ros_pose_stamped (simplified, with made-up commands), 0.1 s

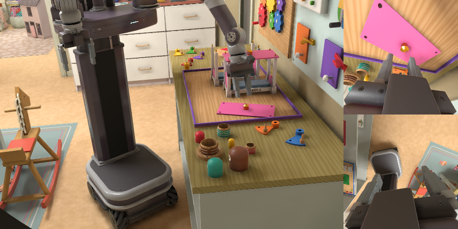R 324 -258 253, 0 0 -100, 0 -100 0, 94. L 636 271 81, 29 -6 -95, 37 93 6, 36. Base. Camera 1602 -646 667, -77 46 -45, 54 84 -7
right_pose: {position: {x: 0.3236, y: -0.2579, z: 0.2533}, orientation: {x: -1.000, y: 0.000, z: 0.001, w: 0.000}}
right_gripper: {position: 0.0940}
left_pose: {position: {x: 0.6362, y: 0.2707, z: 0.0811}, orientation: {x: 0.190, y: 0.970, z: -0.001, w: 0.150}}
left_gripper: {position: 0.0364}
base: {forward: 0.0000, left: 0.0000, turn_left: 0.000}

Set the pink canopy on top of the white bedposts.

right_pose: {position: {x: 0.3233, y: -0.2577, z: 0.2533}, orientation: {x: -1.000, y: 0.000, z: 0.000, w: 0.000}}
left_pose: {position: {x: 0.6432, y: 0.2816, z: 0.0659}, orientation: {x: 0.174, y: 0.976, z: -0.020, w: 0.132}}
